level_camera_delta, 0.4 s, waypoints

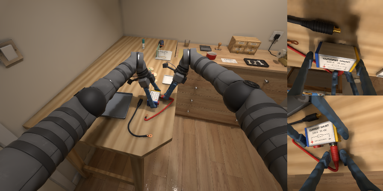R 138 528 584, -36 92 -14, 27 25 93, 28. L 71 533 570, 42 90 -12, 27 0 96, 124. Camera 564, 0 67 74, 100 0 0

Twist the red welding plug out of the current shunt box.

R498503500500500500472 L502504500501500499469
